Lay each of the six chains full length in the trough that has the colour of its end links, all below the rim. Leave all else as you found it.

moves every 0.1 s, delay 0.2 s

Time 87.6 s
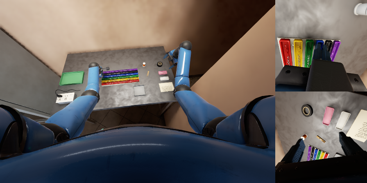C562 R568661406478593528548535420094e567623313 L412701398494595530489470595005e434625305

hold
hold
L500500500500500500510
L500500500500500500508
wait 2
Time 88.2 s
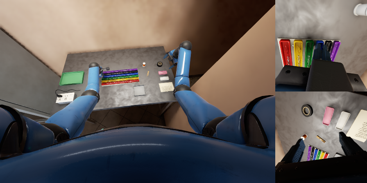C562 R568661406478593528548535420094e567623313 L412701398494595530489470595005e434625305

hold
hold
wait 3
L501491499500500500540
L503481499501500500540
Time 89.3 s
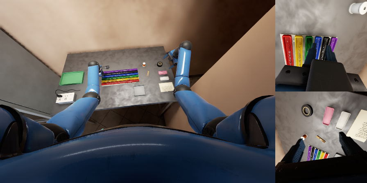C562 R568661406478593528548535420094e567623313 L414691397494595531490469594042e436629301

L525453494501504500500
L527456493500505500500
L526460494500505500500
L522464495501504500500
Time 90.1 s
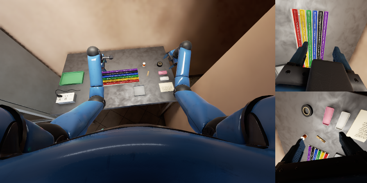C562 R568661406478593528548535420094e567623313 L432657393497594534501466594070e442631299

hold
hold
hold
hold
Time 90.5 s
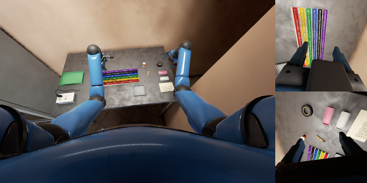C562 R568661406478593528548535420094e567623313 L433656393497594534501466594070e443631300

hold
hold
hold
hold
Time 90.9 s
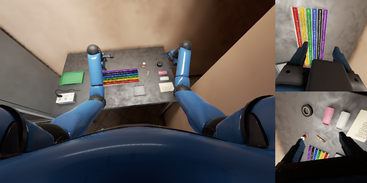C562 R568661406478593528548535420094e567623313 L433656393497594534501466594070e443631300

hold
hold
hold
hold
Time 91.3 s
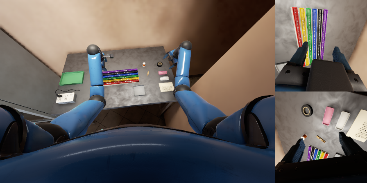C562 R568661406478593528548535420094e567623313 L433656393497594534501466594070e443631300

done
